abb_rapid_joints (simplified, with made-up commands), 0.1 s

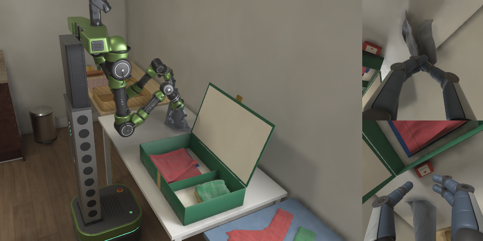R joints -3 -3 134 -16 -94 -161, 452 -231 218, 1 0 -100, -92 38 -1, 39, tips 0 -28 146, 12 27 147, -12 27 147. L joints -28 17 123 -40 -95 -131, 563 58 317, 35 -9 -93, 77 59 24, 0, tips 0 3 143, 12 2 145, -12 -10 145. Torso joints 678. Base. Camera -389 -1829 1185, 42 77 -47, 89 -46 5
T_ROB_R: MoveAbsJ [-3.2,-2.6,134.1,-16.0,-93.5,-160.8], v10, fine, tool0;
T_ROB_R: g_MoveTo 38.8;
T_ROB_R: Set_thumb [0.0,-28.5,145.6];
T_ROB_R: Set_index [11.5,27.5,146.5];
T_ROB_R: Set_middle [-11.5,27.3,146.6];
T_ROB_L: MoveAbsJ [-28.0,16.6,123.4,-39.7,-94.9,-130.6], v10, fine, tool0;
T_ROB_L: g_MoveTo 0.0;
T_ROB_L: Set_thumb [0.0,2.6,143.4];
T_ROB_L: Set_index [11.5,1.7,145.2];
T_ROB_L: Set_middle [-11.5,-9.9,145.5];
Set_torso [677.7];
Set_base [0.0,0.0,0.0];

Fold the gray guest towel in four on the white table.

T_ROB_R: g_MoveTo 38.9;
T_ROB_R: Set_index [11.5,27.8,146.5];
T_ROB_R: Set_middle [-11.5,27.6,146.5];
T_ROB_L: MoveAbsJ [-27.6,15.6,129.6,-39.3,-95.0,-132.6], v300, fine, tool0;
T_ROB_L: Set_thumb [0.0,-22.4,126.2];
T_ROB_L: Set_index [11.5,21.6,132.5];
T_ROB_L: Set_middle [-11.5,11.8,134.6];
